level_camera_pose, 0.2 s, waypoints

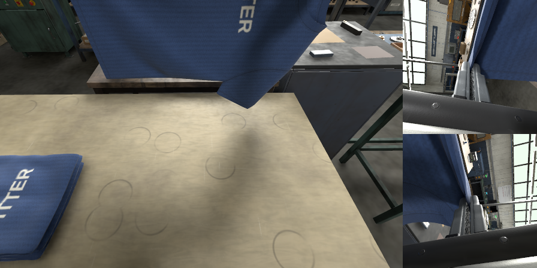R 305 15 579, 0 18 98, 0 -98 18, 4. L -325 16 575, 0 18 98, 0 98 -18, 3. Base. Head 0 49. Camera 1343, 0 75 66, 100 0 0
R576504395500518598500402518004 L419504394500518598500598482003 B500500500 E500500

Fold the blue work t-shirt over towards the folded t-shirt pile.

R577506393500518598500402518002 L420506391500518598500598482001
